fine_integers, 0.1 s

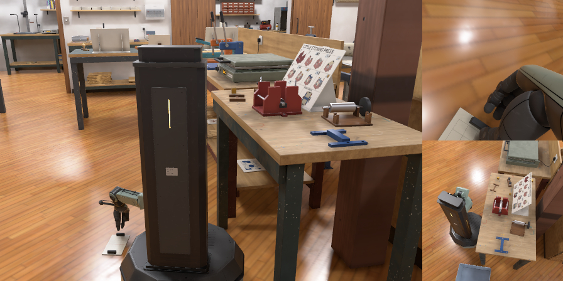R 442 472 69, -25 1 -97, 97 5 -25, 24, tips 19 35 149, 30 78 150, 8 77 149, -14 48 80. Base. Camera -1507 -285 1300, 94 9 -32, 10 -100 0
44244,47193,6871,-20284,-21365,2452,2357,1936,3493,14861,3047,7769,15018,804,7750,14949,-1358,4822,7957,0,0,0

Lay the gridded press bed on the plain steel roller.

44153,46866,4811,-20321,-21315,1990,2385,1973,3477,14918,3060,7733,14951,802,7769,14957,-1363,4857,7932,-1,1,-2
